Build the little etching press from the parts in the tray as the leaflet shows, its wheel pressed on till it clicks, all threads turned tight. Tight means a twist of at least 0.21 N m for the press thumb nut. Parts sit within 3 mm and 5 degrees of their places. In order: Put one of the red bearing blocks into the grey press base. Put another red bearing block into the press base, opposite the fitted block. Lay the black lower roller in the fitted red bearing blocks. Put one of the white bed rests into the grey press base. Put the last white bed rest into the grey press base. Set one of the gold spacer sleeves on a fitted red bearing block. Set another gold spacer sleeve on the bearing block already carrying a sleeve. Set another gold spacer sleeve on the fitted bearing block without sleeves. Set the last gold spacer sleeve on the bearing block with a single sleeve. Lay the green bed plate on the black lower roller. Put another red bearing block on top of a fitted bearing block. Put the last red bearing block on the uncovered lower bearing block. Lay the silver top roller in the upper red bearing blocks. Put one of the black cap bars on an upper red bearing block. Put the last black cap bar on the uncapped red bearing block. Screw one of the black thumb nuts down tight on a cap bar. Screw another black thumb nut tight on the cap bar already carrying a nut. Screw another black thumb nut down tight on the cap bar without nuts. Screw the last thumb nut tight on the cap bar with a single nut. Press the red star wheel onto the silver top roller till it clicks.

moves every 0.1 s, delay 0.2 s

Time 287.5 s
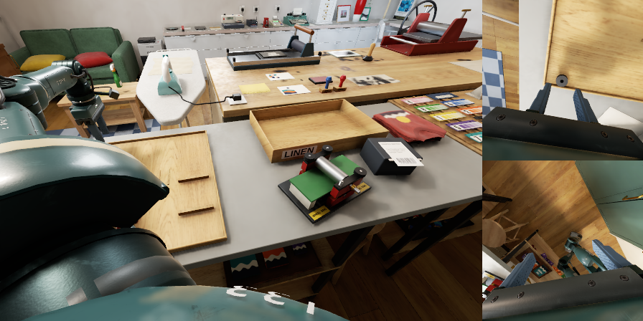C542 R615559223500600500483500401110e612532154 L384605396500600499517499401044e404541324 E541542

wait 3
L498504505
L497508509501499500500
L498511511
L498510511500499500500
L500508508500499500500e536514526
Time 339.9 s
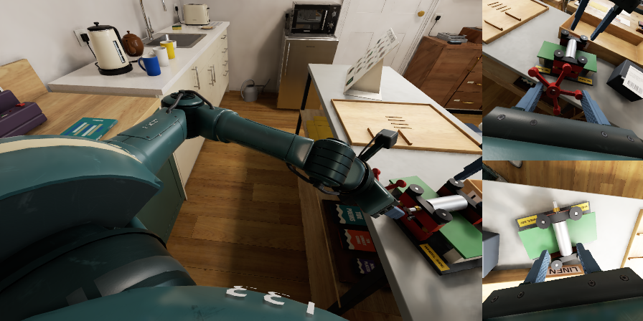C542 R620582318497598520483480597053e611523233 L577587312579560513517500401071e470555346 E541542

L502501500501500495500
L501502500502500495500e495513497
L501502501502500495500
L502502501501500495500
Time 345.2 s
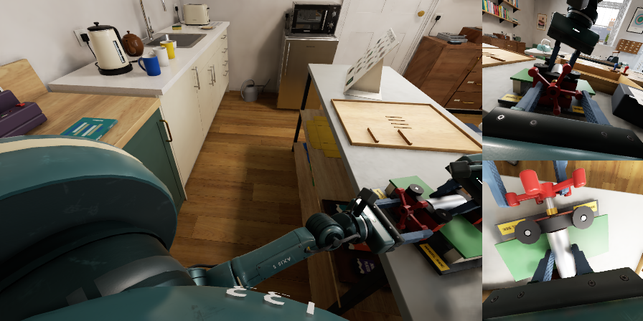C542 R619600322496598520483479596036e610533238 L599596312599498517517502401071e475616278 E541542

L508499502e504498509
Le503498506
hold
hold
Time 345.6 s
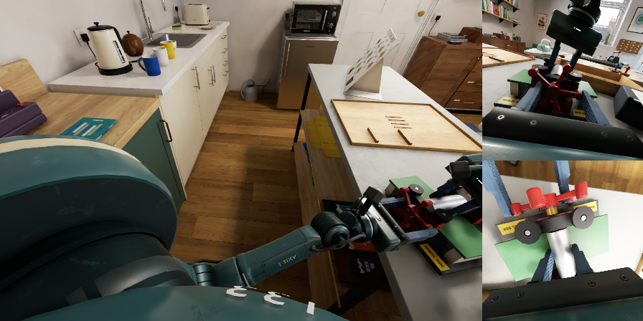C542 R620600322496598520483479596036e610533238 L602596313599498516516502401071e477615280 E541542

hold
L503499500
L505499501
L507499501
L509499502
L511499502
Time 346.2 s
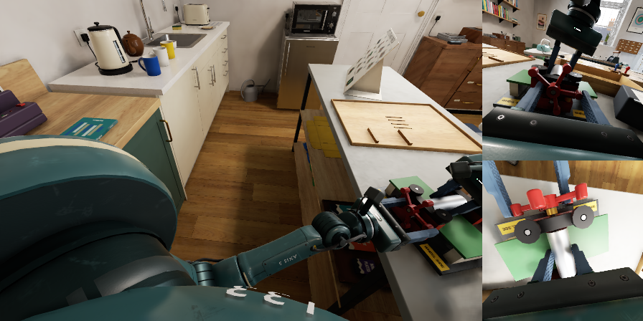C542 R620600322496598520483479596036e610534238 L603596313599498516516502401071e478615281 E541542

L513499502
hold
hold
hold
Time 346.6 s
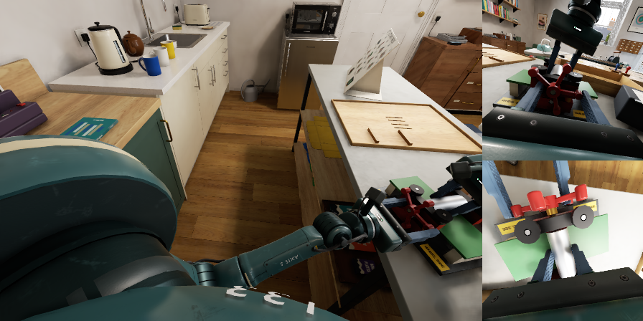C542 R620600323496598521484479596036e611534238 L603597313599498517517502401071e479615281 E541542

L508499502
L504499501
L500499500
R500499500 L497499499
L496499499
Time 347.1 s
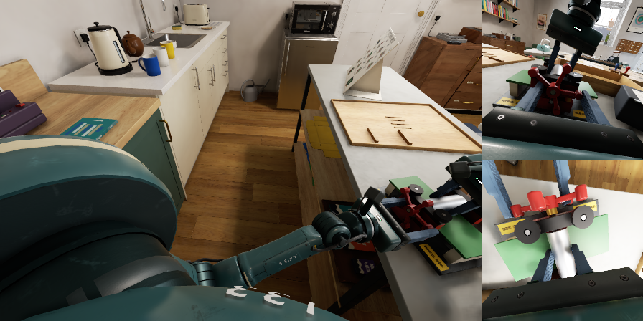C542 R620600323496598520483479596036e610534238 L603597313599498516516502401071e478615281 E541542

hold
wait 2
R500500500500500500500 L500500500500500500500
hold
hold
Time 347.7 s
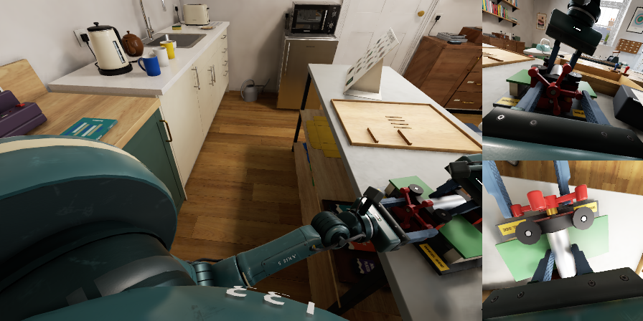C542 R619600322496598520483479596036e610533238 L602596313599498516516502401071e477615281 E541542

hold
R500500500500500500500
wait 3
R500500500500500500521 L500500500500500500517
hold
hold
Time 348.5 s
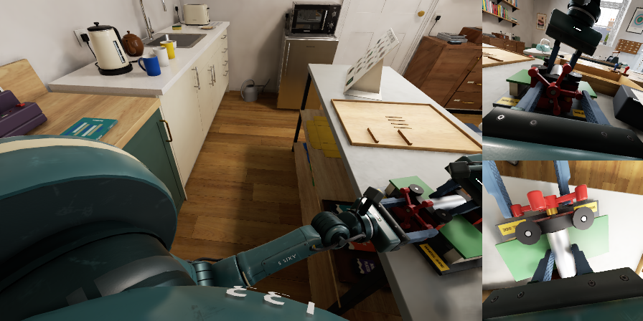C542 R619600322496598520483479596036e610533238 L602597313599498516516502401071e477615281 E541542

hold
R500497499 L497500500
R501484497501500500500 L487500498501499500500
R503470495 L476500496
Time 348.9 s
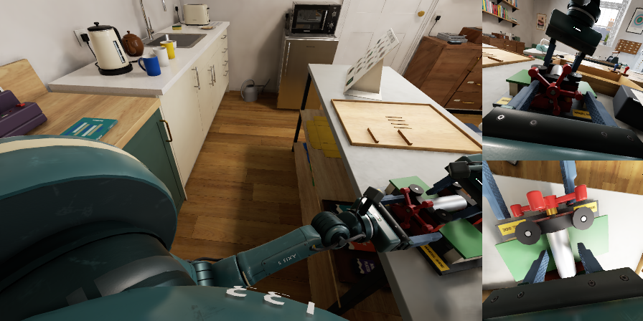C542 R619600322496598520483479596057e610533238 L602597313599498516516502401088e477615281 E541542

R502462492 L472497494
R500460489 L473493495
R495463483 L476483495
R490469476 L478474496
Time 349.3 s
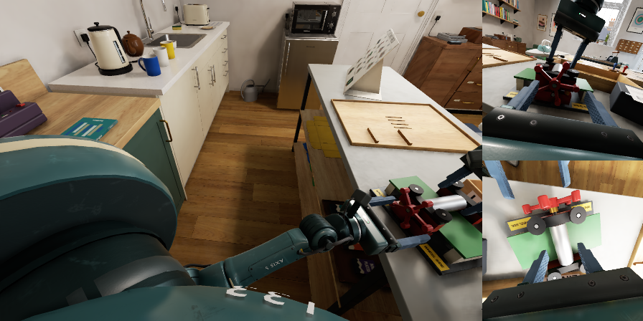C542 R620590320496598521483478596057e612528234 L594596311599498517517502401088e470617278 E541542

R484476471 L480468496
R481482469 L483467497e499500495
R483487472 L487472498e499500502
R487491478 L490479499e500500503
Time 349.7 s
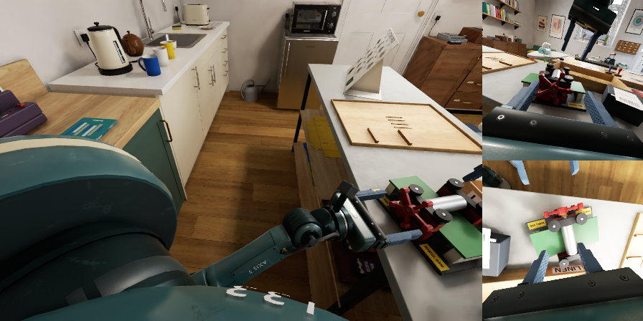C542 R616576310497598521483478596057e615519224 L583586310599498517517503401088e465618273 E541542

R493496488 L494489499
hold
hold
hold
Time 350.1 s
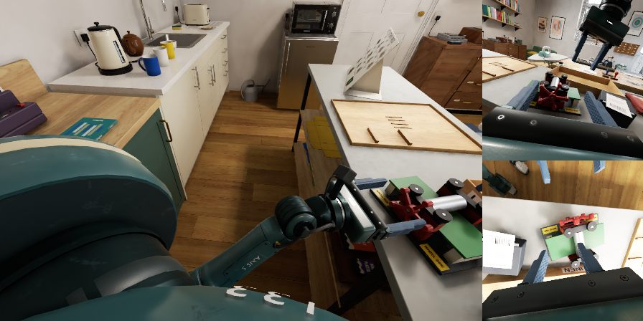C542 R610572301497598521483478596057e617515214 L579577309599498517517503401088e465618274 E541542

hold
hold
L501501500
hold
hold
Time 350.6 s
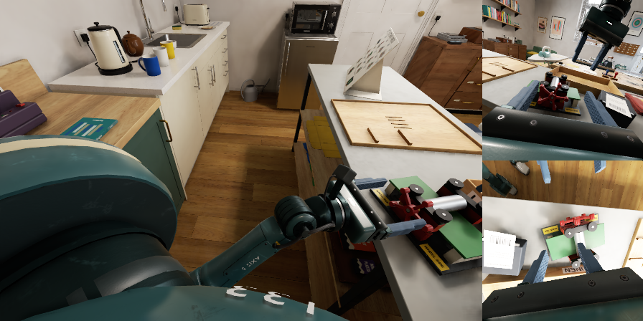C542 R610572301496598521483479596057e617515214 L579577309599498517517502401088e465618273 E541542

hold
hold
hold
hold
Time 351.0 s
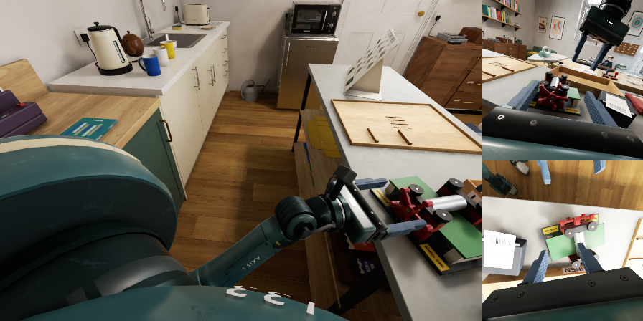C542 R610572301496598521483479596057e617515215 L579578309599498517517503401088e465618273 E541542

hold
hold
hold
hold
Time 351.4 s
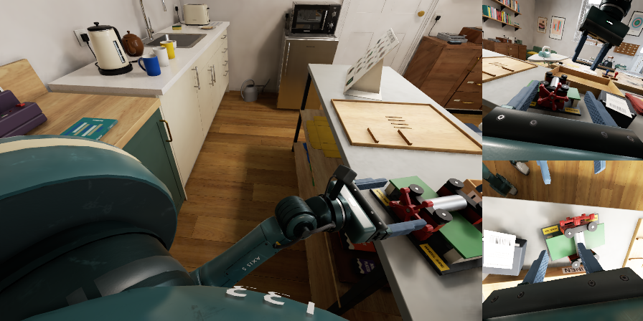C542 R610572301496598521483479596057e617515214 L579577309599498517517503401088e465618273 E541542

done
